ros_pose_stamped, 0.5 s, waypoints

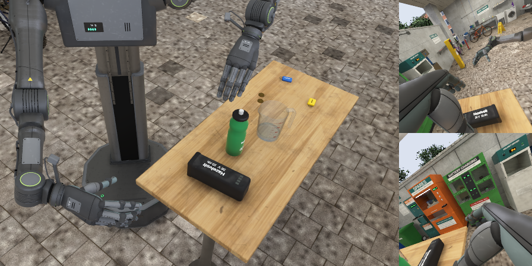R 778 54 215, -43 80 -42, 85 52 11, 114, tips 18 -13 147, 25 123 149, 5 125 149, -15 125 145, -33 123 122. L 483 397 369, 7 -18 -98, -89 43 -14, 114, tips 18 13 147, 25 -124 148, 4 -124 149, -15 -126 145, -34 -123 122. Camera 1357 141 1042, -69 14 -71, 14 99 6
right_pose: {position: {x: 0.7776, y: 0.0540, z: 0.2149}, orientation: {x: -0.385, y: -0.749, z: -0.305, w: 0.446}}
right_gripper: {position: 0.1142}
right_thumb: {thumb_x: 0.0176, thumb_y: -0.0131, thumb_z: 0.1468}
right_index: {index_x: 0.0252, index_y: 0.1229, index_z: 0.1488}
right_middle: {middle_x: 0.0047, middle_y: 0.1246, middle_z: 0.1492}
right_ring: {ring_x: -0.0148, ring_y: 0.1253, ring_z: 0.1450}
right_little: {little_x: -0.0330, little_y: 0.1230, little_z: 0.1223}
left_pose: {position: {x: 0.4826, y: 0.3971, z: 0.3690}, orientation: {x: 0.525, y: -0.846, z: 0.094, w: 0.018}}
left_gripper: {position: 0.1142}
left_thumb: {thumb_x: 0.0180, thumb_y: 0.0128, thumb_z: 0.1469}
left_index: {index_x: 0.0254, index_y: -0.1245, index_z: 0.1483}
left_middle: {middle_x: 0.0043, middle_y: -0.1244, middle_z: 0.1490}
left_ring: {ring_x: -0.0151, ring_y: -0.1257, ring_z: 0.1450}
left_little: {little_x: -0.0337, little_y: -0.1232, little_z: 0.1222}

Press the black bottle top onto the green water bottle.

finished: true
